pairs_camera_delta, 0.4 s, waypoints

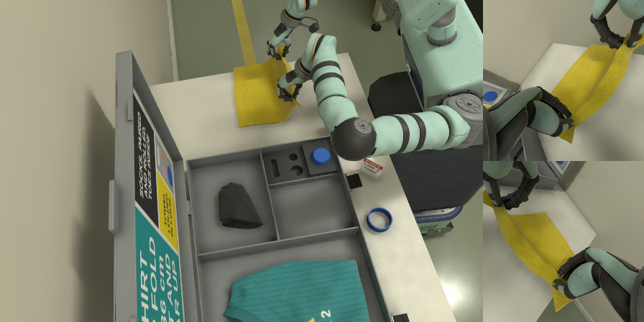R 127 -335 1271, 24 44 86, -93 36 7, 3, tips 14 33 103, 18 48 104, 3 49 104. L 150 -193 1186, 25 48 84, 97 -14 -21, 1, tips 14 -34 103, 17 -47 105, 3 -46 104. Base. Camera 1024, -7 -50 -86

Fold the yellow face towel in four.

R: position x=-28 y=-2 z=-1 rotation rx=+1.8 ry=+5.3 rz=-3.3 grip=-3 thumb thumb_x=+0 thumb_y=+13 thumb_z=-5 index index_x=-1 index_y=-9 index_z=-3 middle middle_x=+0 middle_y=-5 middle_z=-2 | L: position x=-33 y=-2 z=-1 rotation rx=+0.2 ry=+5.7 rz=-3.2 grip=-1 thumb thumb_x=+2 thumb_y=-15 thumb_z=-6 index index_x=+0 index_y=+12 index_z=-5 middle middle_x=+0 middle_y=+4 middle_z=-2 | base forward=+0 left=+0 turn_left=+0.0
